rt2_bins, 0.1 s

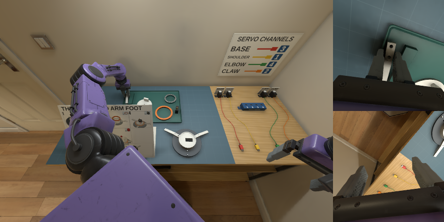R 398 -147 1116, 0 0 -100, 0 100 0, 94. L 389 726 826, 0 0 -100, 78 -63 0, 22. Base. Head 43 52. Camera 105 51 1478, 45 42 -79, 68 -73 0

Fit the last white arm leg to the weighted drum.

0 128 128 128 128 128 128 0 128 128 128 128 128 130 254 128 128 128 128 128
